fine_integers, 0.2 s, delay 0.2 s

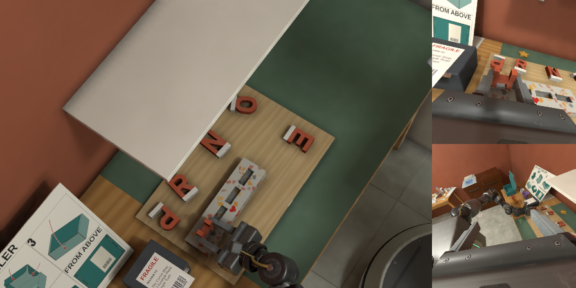R 320 8 590, 10 89 -44, 99 -14 -5, 110. L 626 381 82, 94 3 -34, 4 -100 0, 43. Base. Camera 278 656 1634, 28 -28 -92, -80 -60 -6
32024,773,59017,-16658,-14104,-9959,11000,62561,38094,8231,-25600,-518,-17871,4314,0,0,0

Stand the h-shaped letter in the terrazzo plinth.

32011,768,59023,-16655,-14106,-9963,11000,62575,38104,8311,-25605,-516,-17861,5814,10,1,1
